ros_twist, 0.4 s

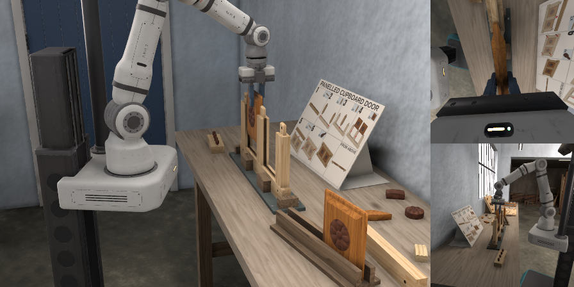R 429 263 250, 0 0 -100, 94 35 0, 22. Base. Camera 545 -1541 739, -13 93 -33, 99 13 -2

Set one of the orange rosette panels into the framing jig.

twist: {linear: {x: -0.002, y: -0.002, z: -0.100}, angular: {x: 0.00, y: 0.00, z: 0.00}}
gripper: {position: 0.000}
cmd_vel: {linear: {x: 0.000, y: 0.000}, angular: {z: 0.000}}
